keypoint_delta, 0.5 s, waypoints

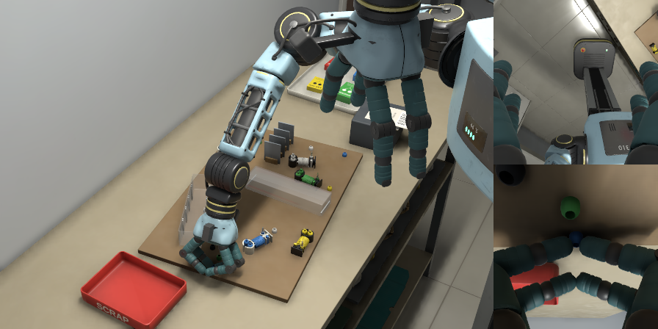R -79 1026 953, -18 91 -38, 91 1 -42, 4, tips 19 -10 109, 19 11 109, -19 7 108, -19 -7 108. L 126 406 578, 0 100 0, -32 0 95, 112, tips 19 66 131, 19 -66 131, -19 -66 131, -19 66 131. Base. Camera 1040, 0 61 79, 100 0 0

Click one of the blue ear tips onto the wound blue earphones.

R521462517524500490518500501t500501500i500498499m500500500r500500500 L500500500 B500500500
